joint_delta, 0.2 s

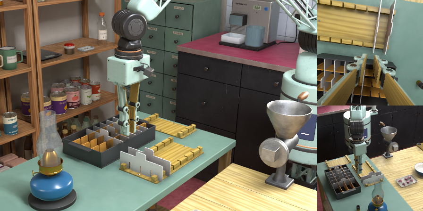R joints 22 47 87 0 46 -113, 846 -323 125, 0 0 -100, 100 2 0, 20. Torso joints 167. Camera 1943 627 747, -75 -56 -35, -61 79 3

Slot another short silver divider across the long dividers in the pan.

R473493517507493522500
